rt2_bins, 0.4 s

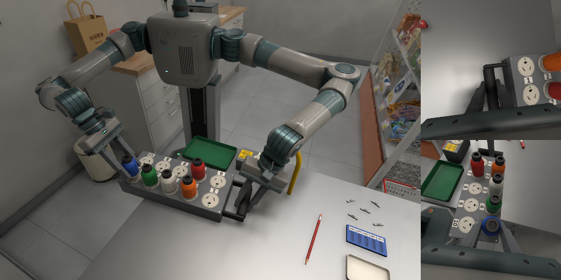R 633 37 105, 2 47 -88, 100 -3 1, 47. L 609 413 30, 23 -29 -93, -4 -96 29, 30. Camera 1000 440 646, -71 -24 -66, -31 95 -2

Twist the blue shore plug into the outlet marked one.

0 128 127 129 128 132 120 181 128 128 128 128 128 128 255
